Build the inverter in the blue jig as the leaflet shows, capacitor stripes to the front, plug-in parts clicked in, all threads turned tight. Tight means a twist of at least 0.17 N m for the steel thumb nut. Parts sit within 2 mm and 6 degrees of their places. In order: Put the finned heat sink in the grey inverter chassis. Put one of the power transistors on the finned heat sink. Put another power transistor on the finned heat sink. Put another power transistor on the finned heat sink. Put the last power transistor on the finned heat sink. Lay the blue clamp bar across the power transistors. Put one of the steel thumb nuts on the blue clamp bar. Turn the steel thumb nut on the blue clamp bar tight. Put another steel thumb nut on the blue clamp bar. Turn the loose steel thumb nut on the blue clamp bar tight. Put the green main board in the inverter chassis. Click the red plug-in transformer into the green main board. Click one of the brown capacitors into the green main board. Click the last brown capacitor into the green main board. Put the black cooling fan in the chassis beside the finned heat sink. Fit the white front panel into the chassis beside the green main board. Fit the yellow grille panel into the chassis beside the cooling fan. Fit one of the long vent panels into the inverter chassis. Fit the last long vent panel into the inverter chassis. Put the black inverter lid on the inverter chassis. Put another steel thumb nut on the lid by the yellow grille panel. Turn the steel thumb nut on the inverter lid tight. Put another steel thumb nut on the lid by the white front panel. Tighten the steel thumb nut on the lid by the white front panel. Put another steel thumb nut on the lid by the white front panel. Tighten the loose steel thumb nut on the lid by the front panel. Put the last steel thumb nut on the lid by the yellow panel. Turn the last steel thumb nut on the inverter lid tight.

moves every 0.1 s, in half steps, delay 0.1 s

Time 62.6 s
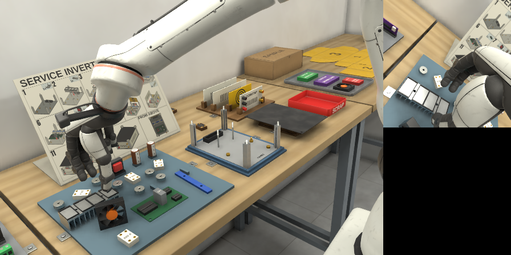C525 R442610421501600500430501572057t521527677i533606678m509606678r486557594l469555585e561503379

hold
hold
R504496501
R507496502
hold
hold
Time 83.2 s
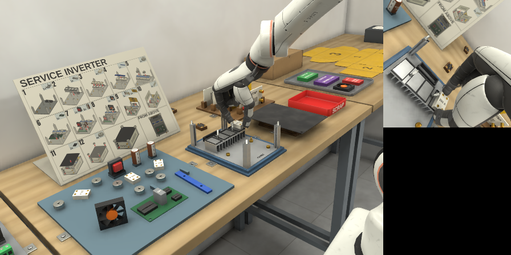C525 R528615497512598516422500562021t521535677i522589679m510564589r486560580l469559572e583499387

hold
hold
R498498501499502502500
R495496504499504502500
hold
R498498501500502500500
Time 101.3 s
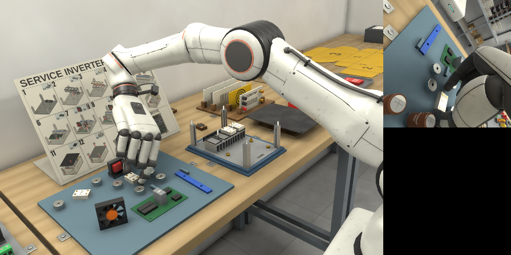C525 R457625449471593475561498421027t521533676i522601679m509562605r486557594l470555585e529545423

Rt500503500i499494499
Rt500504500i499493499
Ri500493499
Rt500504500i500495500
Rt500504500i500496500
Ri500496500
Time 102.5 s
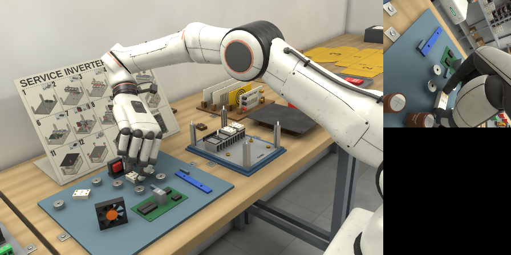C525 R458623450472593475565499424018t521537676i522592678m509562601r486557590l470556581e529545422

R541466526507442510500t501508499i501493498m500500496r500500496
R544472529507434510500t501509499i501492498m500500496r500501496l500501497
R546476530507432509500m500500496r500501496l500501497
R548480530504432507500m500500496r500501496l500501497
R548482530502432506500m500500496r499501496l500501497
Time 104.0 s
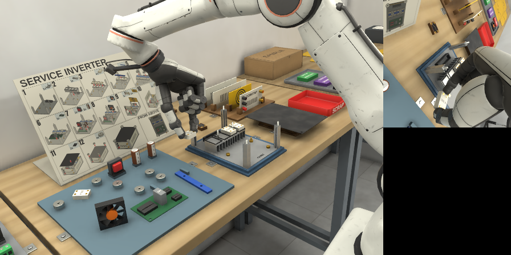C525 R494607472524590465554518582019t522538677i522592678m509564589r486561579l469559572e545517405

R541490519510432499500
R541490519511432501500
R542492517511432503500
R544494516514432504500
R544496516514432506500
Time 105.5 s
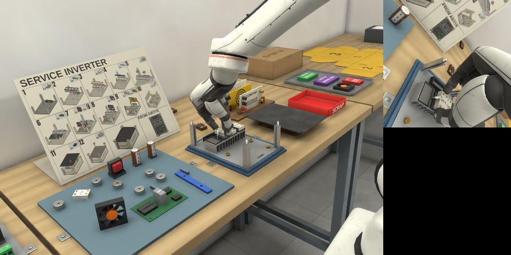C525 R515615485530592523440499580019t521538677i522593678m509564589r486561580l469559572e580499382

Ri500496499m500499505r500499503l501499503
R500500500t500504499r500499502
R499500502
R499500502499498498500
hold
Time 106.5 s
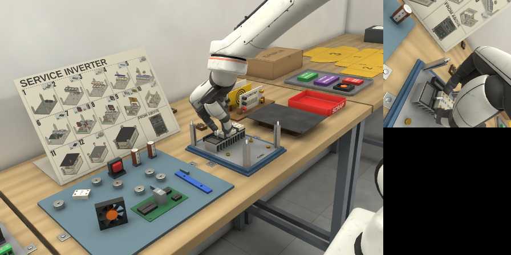C525 R515616486531592523440500580019t521537676i521593678m509562595r486559584l470558576e579499384

Rt500505499m500500501r500500501l500499501
R502504499t501506499i501495499r499500500
Rt501507499i501494499m500501499r499501499l500500499
Ri501493499m500501497r500501497l501501498
Rt501506499i501495499l501501498
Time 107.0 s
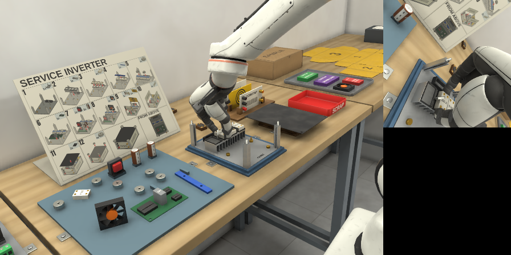C525 R515617486531592523440500580019t520537676i522592678m509562595r486559585l469557577e579499384

Rt500502500i500498500m500499501r500499500l500500501
Rt500499500i500501500m500499502r500499502l500499502
Rt500498500i500501500
Rt500498500i500502500m500500501
Rt500497500i500503500
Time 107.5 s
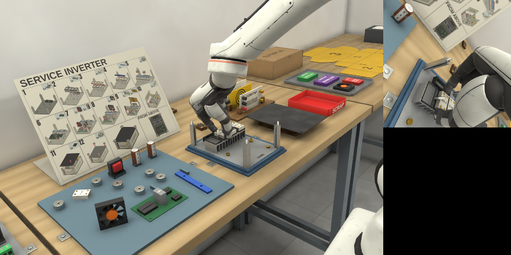C525 R515617486531592523440500580021t520536677i522594678m510562595r486558585l469557577e578499384

Rt500496500i500504500
Ri500505500m500500503r500499503l500500502
Rt501499500m500498505r500499506
Rm499500508r500499506l500500504
R499496498m499500507r500499504
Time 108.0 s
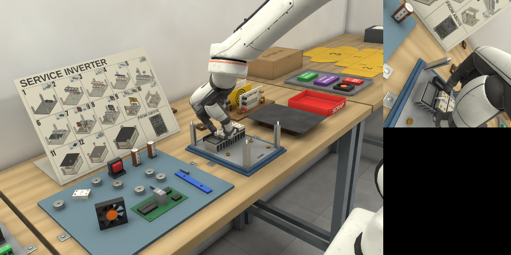C525 R515617486531592523440500580027t520532676i522599678m510561598r486558588l469557579e578499384

R496478495500498500500i499501500m500500503r500500503
R489456491498496501500m500501502l501500502
R470440484497490503500m500501502r500500502l501500502
R453440474495486506500
R445450468495484506500l500499501
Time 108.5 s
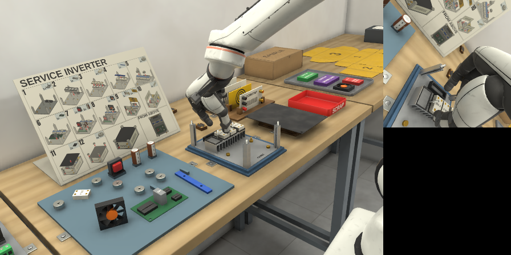C525 R511609484529593523436500577028t521532676i521601678m509562604r486557593l469557583e581499381

R447466469493482506500l500499501
R458492477493486506500
R471514486495492504500
R487522491l501500501
R497516497499498502500
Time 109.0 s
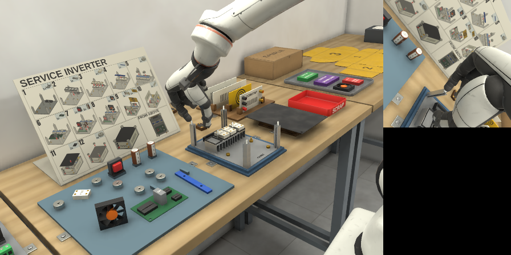C525 R498604477522595523427501568028t521532676i521601678m509562605r486557594l469556584e581498379

hold
hold
hold
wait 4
Rt500498500i500502500
Rt500489502i499513502
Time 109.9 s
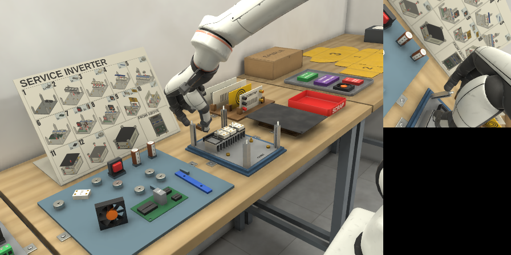C525 R498606477521595522426501568028t521532676i521601678m509562605r486557594l470556585e581499380

Rt500472503i499529502
Rt501464501i500540498
Rt501464497i501529497
Rt500477496i501519496
hold
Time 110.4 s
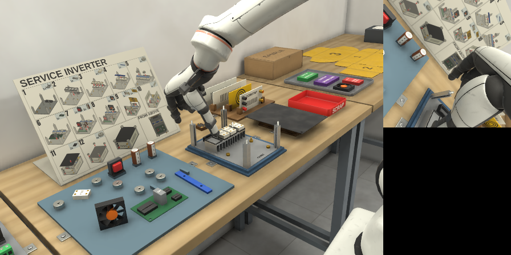C525 R498606477521595522426501568085t522496678i521641678m509562606r486557594l470556585e581499380

hold
hold
hold
R478494488499492502500t500507502i500498501
R450492473495484504500t500513501i500492501
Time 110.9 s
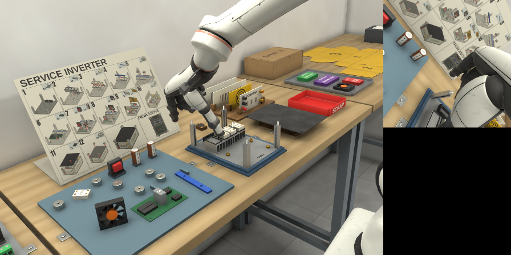C525 R498606477521595522426501568099t521484675i521646677m509562606r486557594l470556585e581499380

R426496459491478505500t500517501i500488501
R408504449490472507500t500512500i500488500
R401510445488470510500t500511500i500489500
R399514446488470510500t500512500i500488500
R399516446486470508500t500514500i500488500
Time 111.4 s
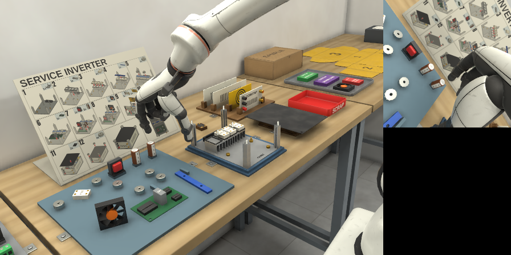C525 R476606465512597519413502550073t521503677i521631678m509562606r486557594l470556585e575500383

R397518444486468508500t500512500i500488500
R399518446486468508500t500509498i500488496
R400520448486470508500t500509493i500488489
R400522448483472507500t500510486i501488482
R409524451485474506500t501508485i502491482
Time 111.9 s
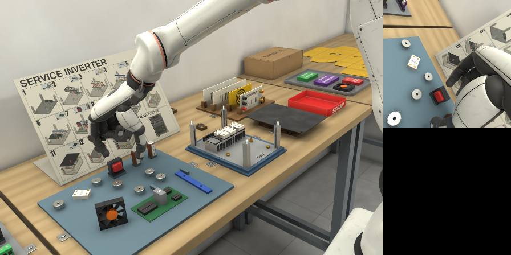C525 R448612450504600509403502523044t521521674i521610674m509562606r486557594l470556585e559505391

R426522461489478505500t500503492i501496491
R448518471491484505500t501504491
R468512482493490504500t501504495i500499499
R485510492t501502496
R497504497497498503500t501500499i500499499
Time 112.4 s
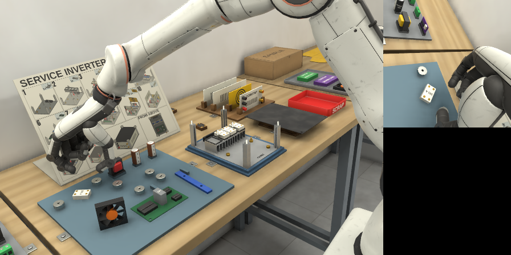C525 R430618440502600500400502505029t523531657i523602658m509562606r486557594l470556585e546513397

Rt500500499
R502496501501500502500
R502498499t500501499
hold
R501502498
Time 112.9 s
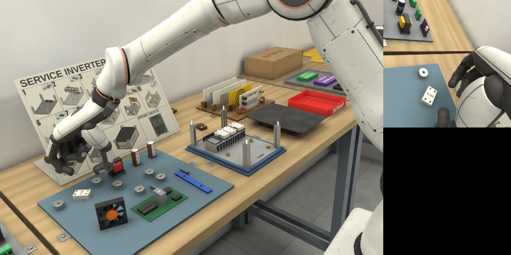C525 R429619440501600499400501504028t523532655i523601657m509562606r486557594l470556585e545514397

R496518485
R490538472
R490546474
R496542485
R500528494
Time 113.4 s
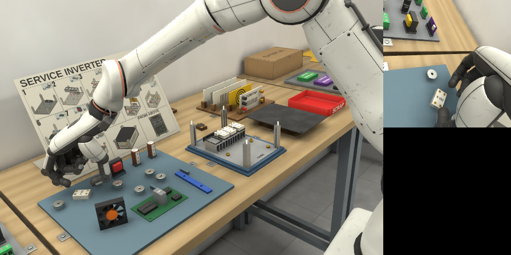C525 R427626435501600499400501504028t523532655i523601657m509562606r486557594l470556585e542515397

R503516497
R504508499
R502502499
hold
hold
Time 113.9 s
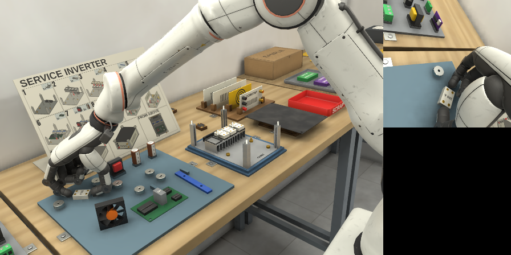C525 R426631434501600499400501504028t523532655i523601657m509562606r486557594l470556585e541517397

Rt501505500i501497500
Rt501507500i501495500
Ri501495500
Rt500504500i500495500
Ri500495500
Rt500499499i500498499m500500499
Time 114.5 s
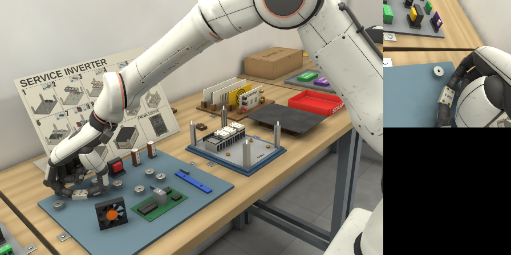C525 R426631434501600499400501504019t524539655i524595657m509562606r486557594l470556585e541517397

Rt500503498i501495498m500500496r500501497l500500497
Rt501508497i502492496m500499495r500500496l501500496
R505494503t501509497i502492497m500500495r500500496
R517478510500504500500t501511497i501490497m500500495r500500496l501501496
R536462517500508500500m500500496r500500496
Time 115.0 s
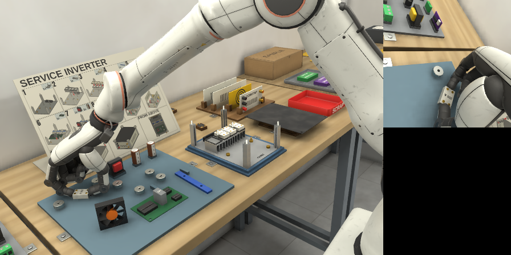C525 R427630435501600499400501504017t524539654i525593656m509562600r486557590l470556581e541517397

R561456532500516500500m500500496r500500496l501501497
R584458547500522500500m500500496r499501496l500501497
R598462553500524500500m500500496r499501496l500501497
R601468554499526498500m500500496r499501496l500501497
R603472556499526498500m500501496r500501496l500501497
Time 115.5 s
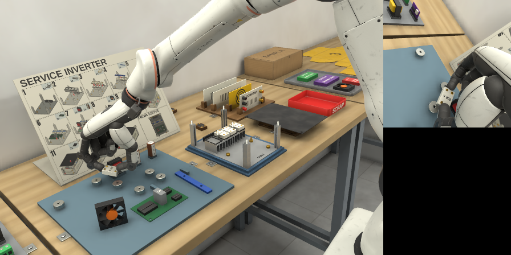C525 R447620446500600499403500522017t524539655i524592656m509562593r486558584l470558576e555507394

R604472557499526498500
R604474557499526498500m500502498r500502498l500501498
R603476556501526496500
R606478557501528496500
R606480557501528498500m500500499r499502499
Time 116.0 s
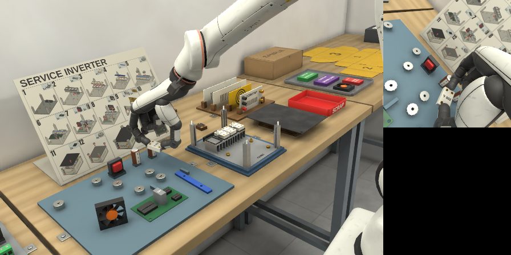C525 R475613461499600499411500546018t524539655i524592656m509564590r486559580l469559573e572501388

R606482559501526498500
R604486557499526496500
R601490554499526496500
R594498550501524496500
R567512537501516496500
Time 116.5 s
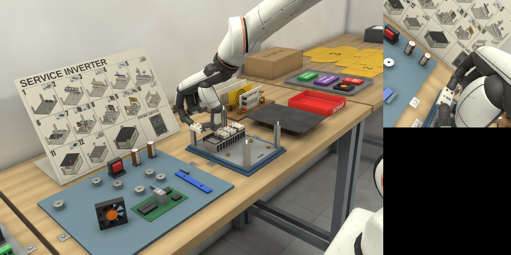C525 R502609476498600498426500567018t524539655i524592656m509564589r485561580l469559572e582499382

R544528523501510496500
R522540512501506498500
R507542504
R502534499
R499522498
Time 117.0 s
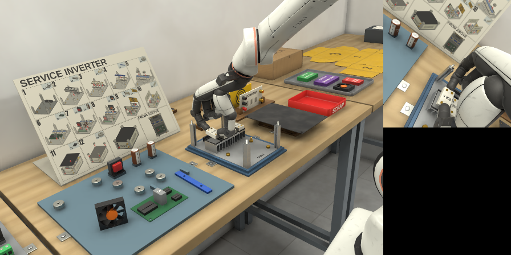C525 R510618480500600498431501572018t524539655i524592656m509564589r485561580l469559572e582499385

R500508500
hold
hold
R502500501498494499500
R501500502494490500500
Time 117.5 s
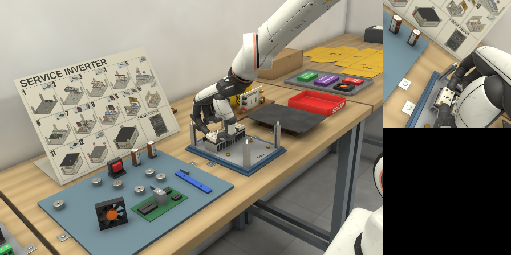C525 R510620480500600498430501572018t524539655i524592656m509564589r485561580l469559572e581499386

R501500502494492500500
hold
R499504498
R499510498
R499512498
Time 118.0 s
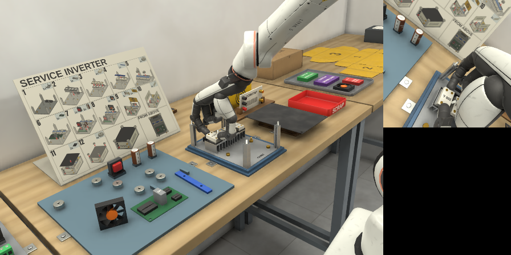C525 R510620481500600495427503568018t524539655i524593657m509564589r485561580l469559572e580500388

R499512498
hold
hold
R501502498
R501496498
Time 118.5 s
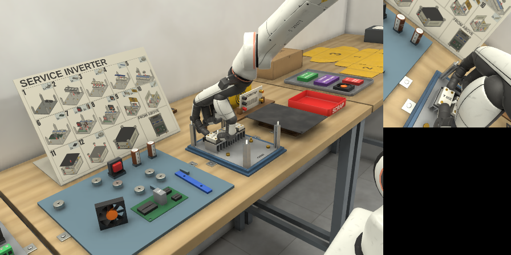C525 R510621481500600495427503569018t524539654i524593657m509564589r485561580l469559572e580500389

R501494498
R499492498
hold
hold
hold
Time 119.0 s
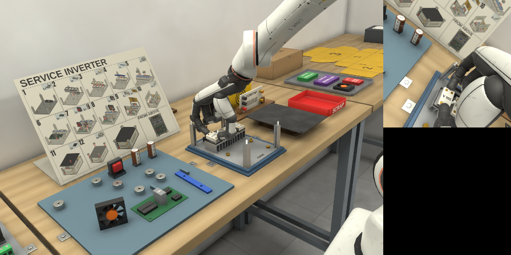C525 R510620481501600495427504568018t524539655i524593657m509564589r485561580l469559572e580500388

R500496500490504503500
R501498502481508506500
hold
R500502500496500501500
R501504498
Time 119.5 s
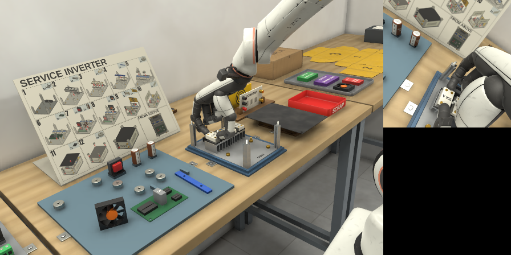C525 R510620481498599486430508570018t524539655i524592657m509564589r485561580l469559572e579500391

R502508499
R502508499
R502508499
hold
hold
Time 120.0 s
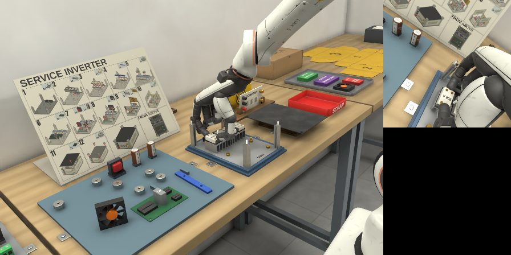C525 R510621481498599486429508570018t525539655i524592656m509564589r485561580l469559572e579501392

R502500499
R502494499
R502490499
R502488499
hold
hold
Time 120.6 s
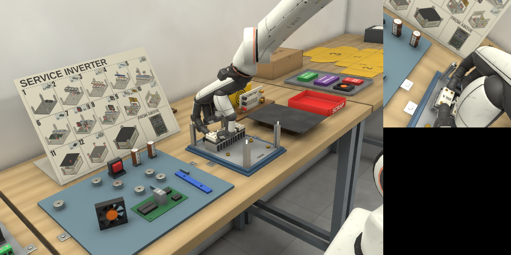C525 R510620481498599486429508570018t524539655i524592657m509564589r485561580l469559572e579500391

hold
hold
R499498498
hold
R499498498
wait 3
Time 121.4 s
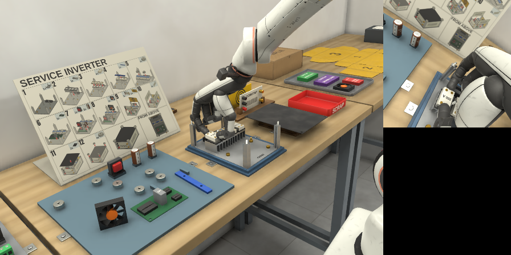C525 R510620480498599486429508570018t524539655i524592657m509564589r485561580l469559572e579500391

R502500499495502497500
R502500501490502495500
R502502501
hold
R502504499
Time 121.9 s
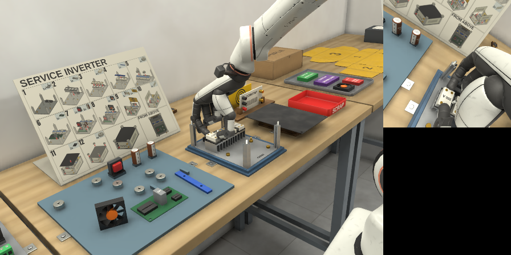C525 R510620481500598481430514570018t524539655i524592657m509564589r485561580l469559572e578501393

R500506500
R500508500
R502508499
hold
hold
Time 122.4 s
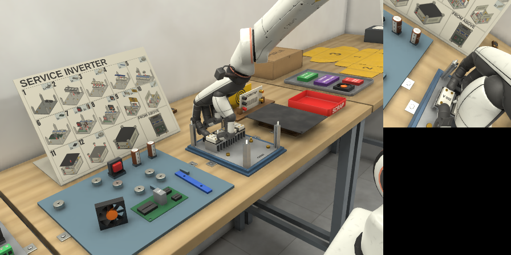C525 R510621481500598482430513570018t524539655i524592656m509564589r485561580l469559572e578501394

R502498499
R502492499
R502488499
R500488500
hold
hold
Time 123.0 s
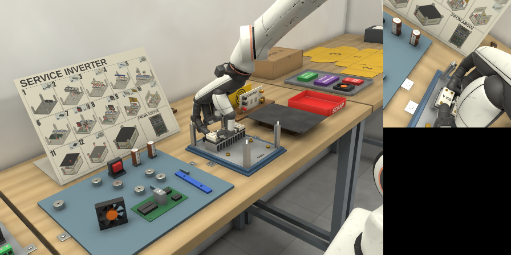C525 R510620481500598482430513570018t524539655i524592656m509564589r485561580l469559572e578501393

hold
R501498498498500501500
R499500496496500501500
R499506498
R499510498
R501510498
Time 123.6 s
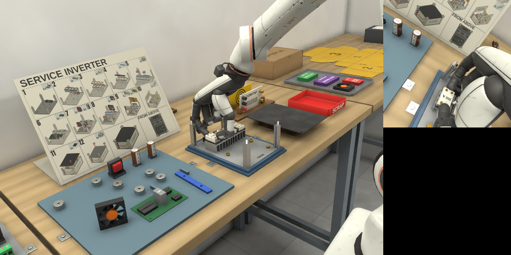C525 R510621480500598480430514570018t524539655i524592656m509564589r485561580l469559572e578501394

R501508498
hold
hold
R502498499
R502492499
R499488498
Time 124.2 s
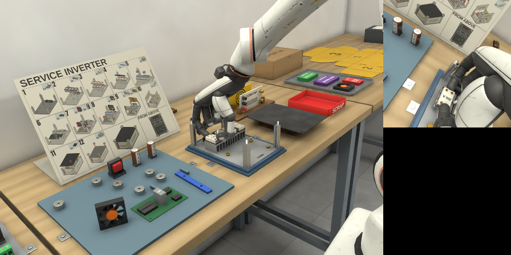C525 R510621480500598480430514570018t524539655i524592656m509564589r485561580l469559572e578501394

R499488498
hold
hold
hold
R502500501498500501500
hold
